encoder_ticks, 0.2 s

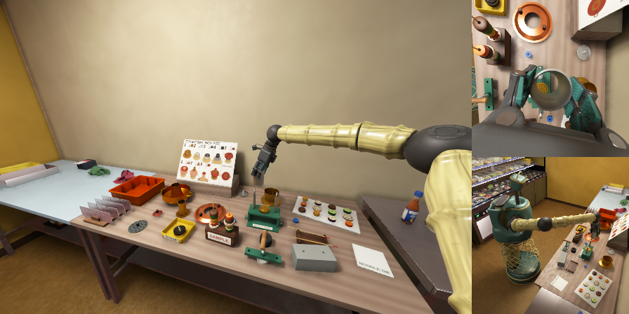R joints 126 35 54 80 -53 -65 -20, 909 -196 1099, 22 26 -94, 79 -62 1, 59. Torso joints 561. Base. Camera 144 -9 1452, 94 -8 -32, -8 -100 0
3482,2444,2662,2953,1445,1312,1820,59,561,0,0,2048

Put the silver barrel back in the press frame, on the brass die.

3491,2490,2639,3015,1430,1340,1818,51,561,0,0,2048
